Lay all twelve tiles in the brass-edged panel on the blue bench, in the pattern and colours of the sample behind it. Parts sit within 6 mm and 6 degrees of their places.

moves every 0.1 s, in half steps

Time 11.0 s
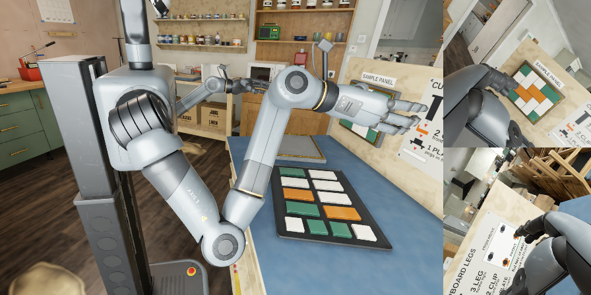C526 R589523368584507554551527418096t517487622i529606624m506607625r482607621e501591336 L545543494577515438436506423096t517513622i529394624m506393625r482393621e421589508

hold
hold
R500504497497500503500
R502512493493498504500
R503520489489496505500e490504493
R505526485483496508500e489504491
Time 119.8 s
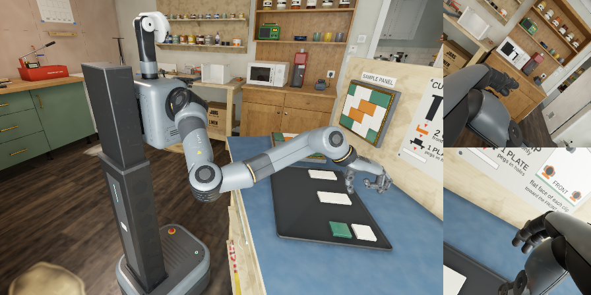C526 R611597384524597497596476483058t516509624i527584625m506584625r487540567e491582375 L453559601599515502501506400096t517513622i529394623m506393625r482393621e349605532

R482540410498502521500
R485544429499502525500
R490544449502502526500
R497536470502502520500
R499524487501500513500
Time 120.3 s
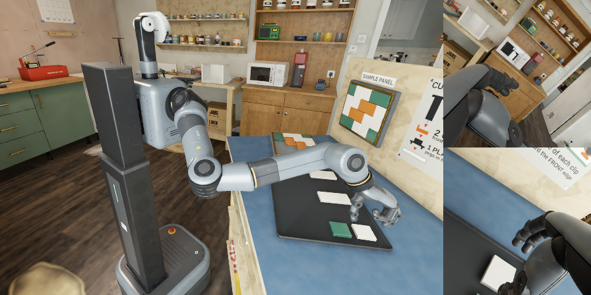C526 R606608367505600498598495482058t516509624i527584625m506584625r487540567e493577373 L453559601599515502501506400096t517513622i529394623m506393625r482393621e349605532

R499512496498500507500
hold
R500498500500500500500
hold
hold
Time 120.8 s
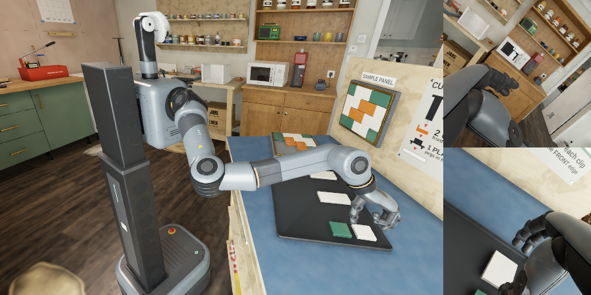C526 R606610366500600498598499482058t516509624i527584625m506584625r487540567e494576373 L453559601599515502501506400096t517513622i529394623m506393625r482393621e349605532

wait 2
R500502500
hold
R499502501
hold
R500500500
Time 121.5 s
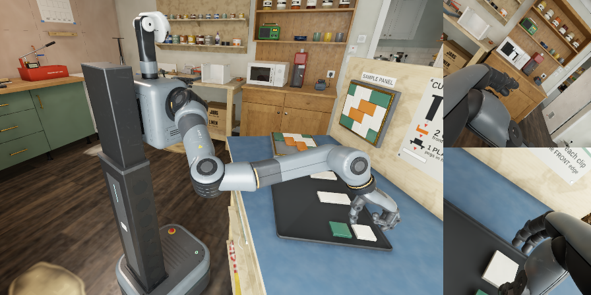C526 R606610366500600498598499482058t516509624i527584625m506584625r487540567e493577373 L453559601599515502501506400096t517513622i529394623m506393625r482393621e349605532

hold
R503504500
R503514500
R504522499501500501500
R504528499
R503526500
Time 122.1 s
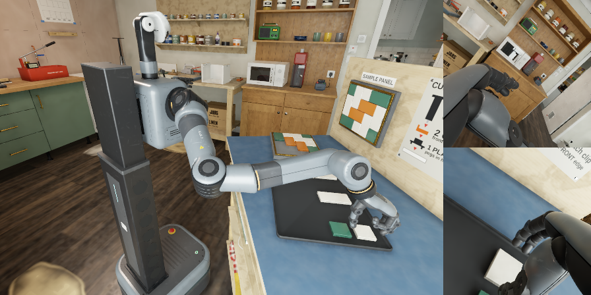C526 R607615366499600498598500482058t516509624i527584625m506584625r487540567e494578374 L453559601599515502501506400096t517513622i529394623m506393625r482393621e349605532

R500522500
R499516501t500505500i500495500m500495500
R500512500
R500508500t500505500i500495500m500495500
Ri500495500m500494500
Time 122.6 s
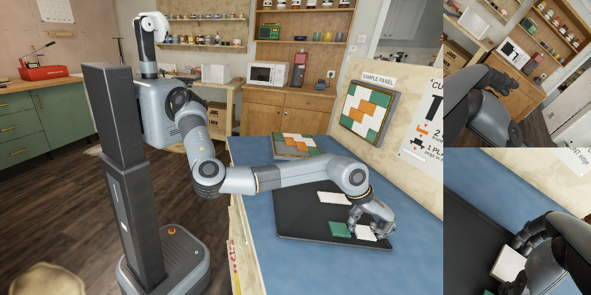C526 R607618366500600498598500482052t516511624i527579625m506580625r487540567e494579375 L452559602599515502501506400096t517513622i529394623m506393625r482393621e349605532

Ri500495500m500494500
Rt501505500i500495500m500494500
Rt501501500i500495500m500500499
R501508499t501505500i500499500m500498499
Rt501510499i500497499m500496498r500500497
Rt501515499i500496499m500494499
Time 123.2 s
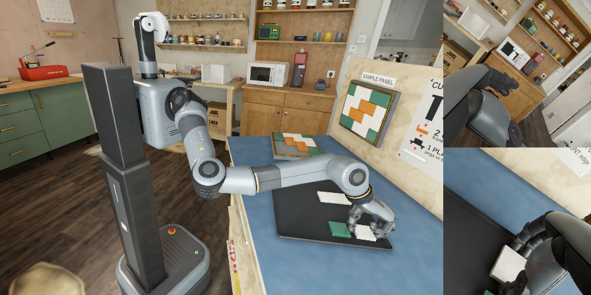C526 R607618366499600498598500482047t516511623i526575625m506575624r487540565e494579375 L452559601599515502501506400096t517513622i529394623m506393625r482393621e349605532

Rr500500497
R501500499i500495499m500494499r500500497
R501486499r500500497
R501462504499498493500t501514499r500500497
R498438518498494480500i500494500r500500497
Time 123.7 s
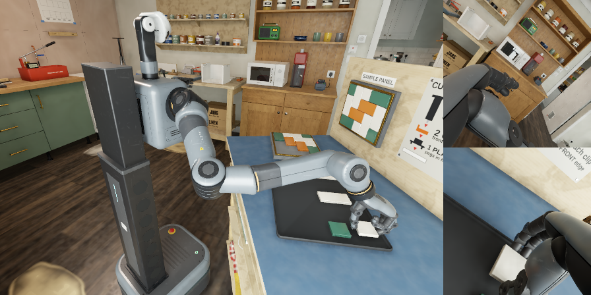C526 R607613367503600498599497483046t516512624i526575624m506575624r487540560e494579374 L453559601599515502501506400096t517513622i529394623m506393625r482393621e349605532

R495428538495486466500
R494432563494476453500r500501498
R497446588496470446500e443544512
R502466605497466448500
R503484615496462460500i500494499r500501498
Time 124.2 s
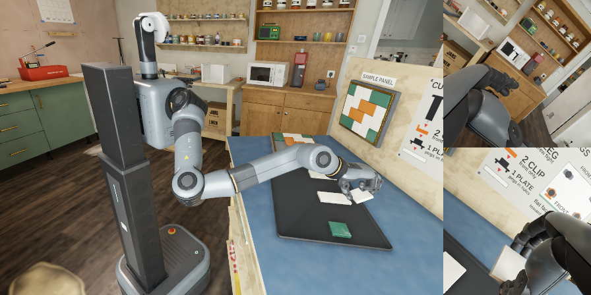C526 R608598389545589500589455509046t516512624i526575625m506575625r487541558e480588376 L453559601599515502501506400096t517513622i529394623m506393625r482393621e349605532

R505494622497462476500
R503500626498462489500
R502502630496462496500
R497502632496462498500
R490500636496462498500
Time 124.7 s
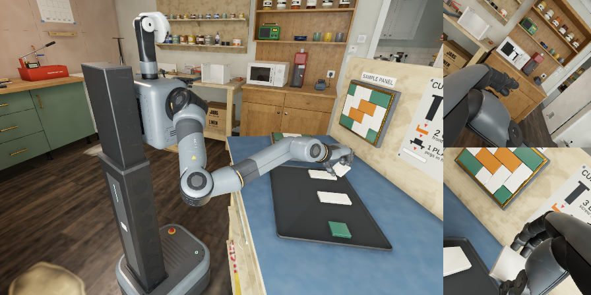C526 R609598425550585514575448541046t516512624i526575625m506575625r486542556e485589378 L453559601599515502501506400096t517513622i529394623m506393625r482393621e349605532

R483500637497462497500
R477500639499462499500
R470500638499462499500
R465500638500460497500
R458500633500460497500
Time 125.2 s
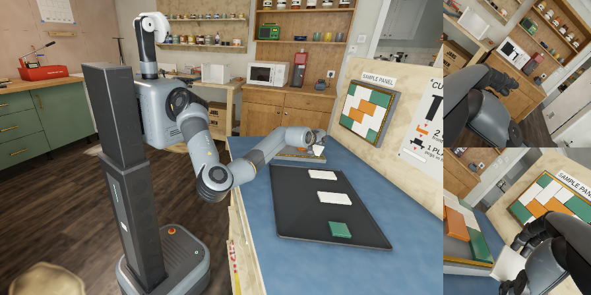C526 R602598463544584531554448565046t516512624i526575625m506575625r486542556e497585379 L453559601599515502501506400096t517513622i529394623m506393625r482393621e349605532

R452500633500460497500
R449502627497462500500
R447508624491460505500
R447518619483458511500
R448526612474458519500
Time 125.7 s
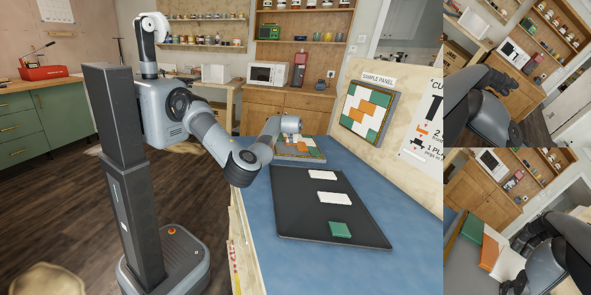C526 R587601498526589536528457586046t516512624i526575625m506575625r486542556e516577385 L453559601599515502501506400096t517513622i529394623m506393625r482393621e349605532

R457530595467464523500
R469530573462470524500
R483526546465480522500
R492516524474490516500
R495510510484496509500
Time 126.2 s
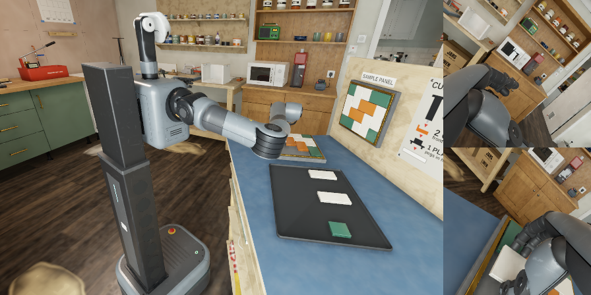C526 R580609512503599512514488598046t516512624i526575625m506575625r486542556e537563401 L453559602599515502501506400096t517513622i529394623m506393625r482393621e349605532

R500504503
hold
hold
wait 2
R500500503
hold
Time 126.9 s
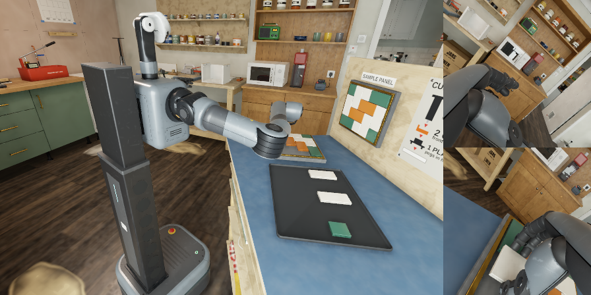C526 R580609512502599510514489598046t516512624i526575625m506575625r486542556e538564403 L453559601599515502501506400096t517513622i529394623m506393625r482393621e349605532

R500502503
R500508503503500500500
R501512501
R500514500500500500500
R500512500
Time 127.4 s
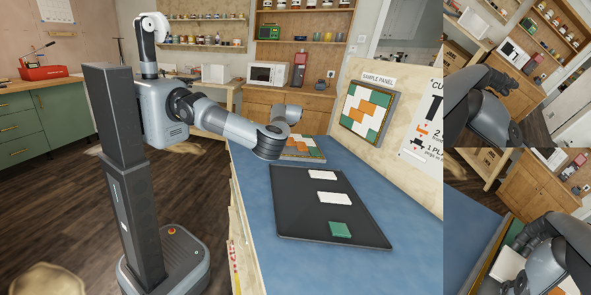C526 R580612513502599511514489598046t516512624i526575625m506575625r486542556e538565403 L453559601599515502501506400096t517513622i529394623m506393625r482393621e349605532

R500508500
R500506500t500510499i500495499m500495499
Rt500503500i500498500m500498500
Rt500499500i500501500m500501500
Rt500499500i500502500m500501500
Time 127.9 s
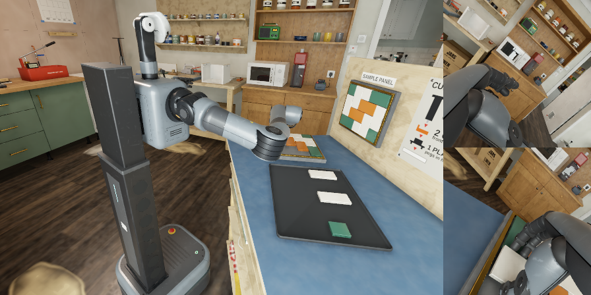C526 R580613513502599511514489598048t516511624i526575625m506575625r486542556e538566403 L453559601599515502501506400096t517513622i529394623m506393625r482393621e349605532

Rt500499500i500502500m500502500
Rt500498500i500502500m500502500
Rt501495500i501508500m500508500r500499503
Rt501498500r500499505
Rt501501500r500499505
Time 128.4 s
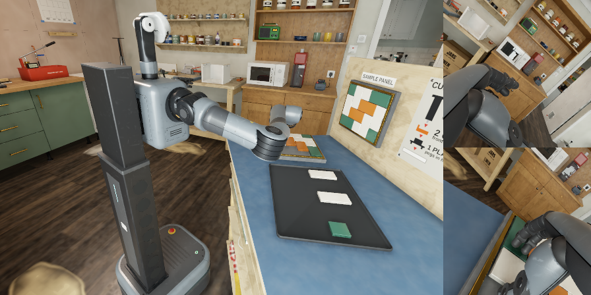C526 R580613513502599511514489598060t517507624i527584625m506583625r487541560e538566403 L453559601599515502501506400096t517513622i529394623m506393625r482393621e349605532

Ri500501500r500499506
Rr500499505
R500500503r500500504
R501500507
R501500510
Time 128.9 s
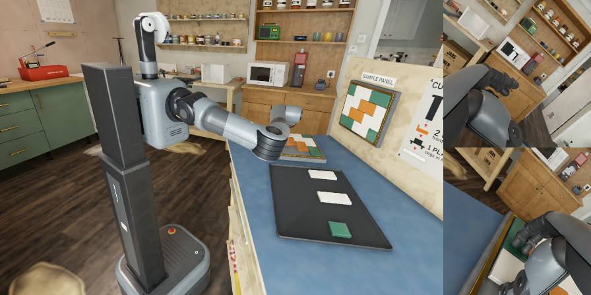C526 R580613514502599511514489598058t517509624i527584625m506584625r487541566e538566404 L453559601599515502501506400096t517513622i529394623m506393625r482393621e349605532

R501500510r500500501
R501500507t500501500
R500500506
Rt500503500
Rt500504500
Rt500505500
Rt501506500
hold
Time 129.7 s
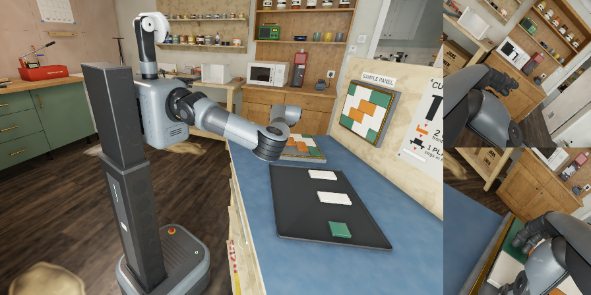C526 R580613515502599511514489598060t516507624i527584625m506584625r487540567e539567405 L453559601599515502501506400096t517513622i529394623m506393625r482393621e349605532

R501496499t501507500
R500486494
R507464488509500495500t501507500
R518444478519502488500t500501500
R535440456530504480500t499497500
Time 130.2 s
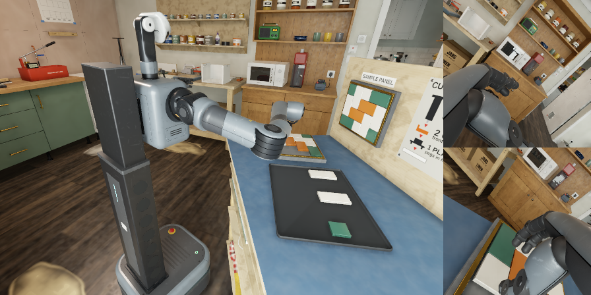C526 R584604512509597521514478597054t517513624i527584625m506584625r487540567e537563401 L453559602599515502501506400096t517513622i529394623m506393625r482393621e349605532

R553450437538506473500
R569468416534508469500
R580482401525512468500
R580494389511512476500t500499500
R574500384498510483500
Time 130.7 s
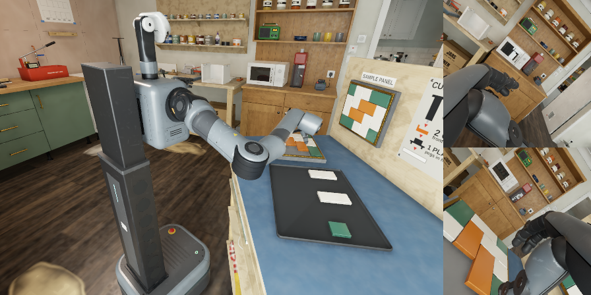C526 R604597486535585539513455588057t517510624i527584625m506584625r487540567e522571387 L453559601599515502501506400096t517513622i529394623m506393625r482393621e349605532

R562502379489506488500
R549502371485504492500
R537502367483504494500e471498478
R523502363483504494500e465496475
R506500363483504494500e461498473
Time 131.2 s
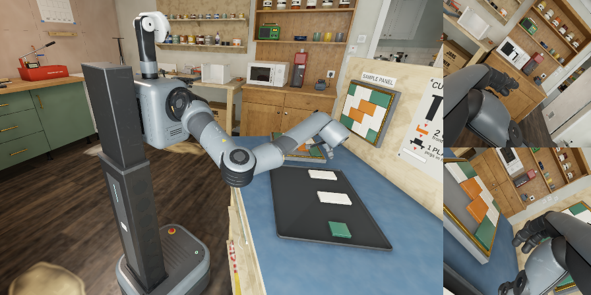C526 R614597449543586526513466593057t517510624i527584625m506584625r487540567e513574381 L453559601599515502501506400096t517513622i529394623m506393625r482393621e349605532

R493504367483504497500e457496472
R483510374480502502500
R474518379477498513500
R470530389476496528500
R469540403478494537500e512458492
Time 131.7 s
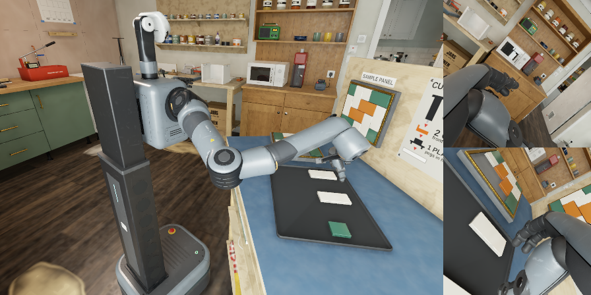C526 R607602416533594510514485598057t517510624i527584625m506584625r487540567e505571375 L453559601599515502501506400096t517513622i529394623m506393625r482393621e349605532

R475544427482494545500
R483542450484496545500
R492532471488498536500
R496522487494500525500
R499510496497500514500
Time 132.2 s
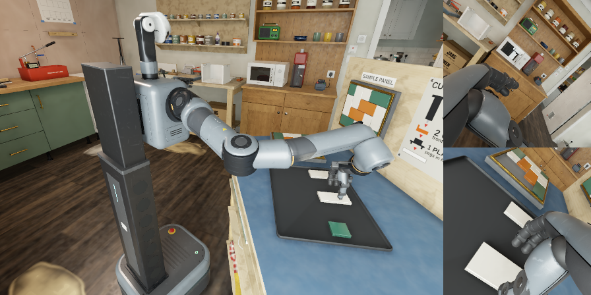C526 R602611405501600501514499599057t517510624i527584625m506584625r487540567e514563378 L453559601599515502501506400096t517513622i529394623m506393625r482393621e349605532

hold
hold
R500500500
R500502500
R500508500
R499516499
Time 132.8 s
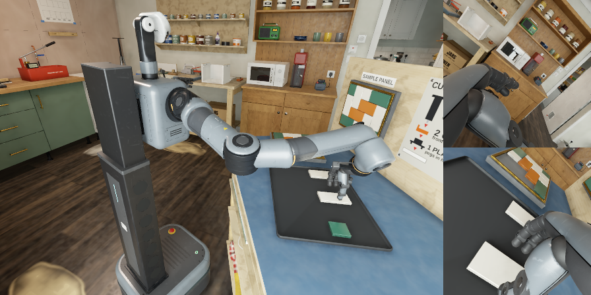C526 R602612405500600500514500599057t517510624i527584625m506584625r487540567e515563379 L453559601599515502501506400096t517513622i529394623m506393625r482393621e349605532

R499522499499502499500
R499524499
R499522499
R501520499t500503500i500499500m500497500
R501516499t500505500i500496500m500495500
